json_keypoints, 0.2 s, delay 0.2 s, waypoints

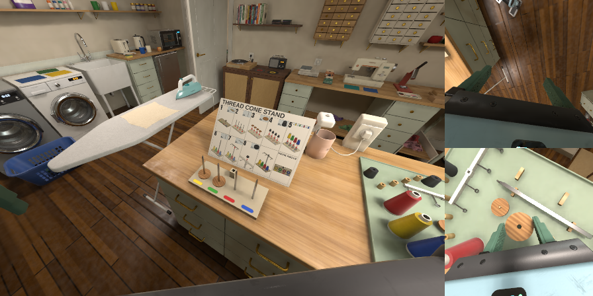R 195 -746 100, 7 -50 -86, -99 -16 1, 56. L 280 396 311, 0 0 -100, -43 90 0, 110. Base. Camera 146 -8 566, 74 -7 -67, -10 -100 0
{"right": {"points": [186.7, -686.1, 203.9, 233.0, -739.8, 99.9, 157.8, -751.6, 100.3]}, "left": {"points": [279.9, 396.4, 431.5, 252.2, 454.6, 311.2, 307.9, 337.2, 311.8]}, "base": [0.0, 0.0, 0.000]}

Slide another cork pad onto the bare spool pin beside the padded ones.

{"right": {"points": [224.9, -627.7, 254.9, 270.3, -678.6, 150.8, 206.1, -694.2, 151.5]}, "left": {"points": [280.8, 396.9, 431.2, 252.7, 454.5, 310.6, 308.3, 337.0, 311.7]}, "base": [-0.1, 0.0, 0.000]}
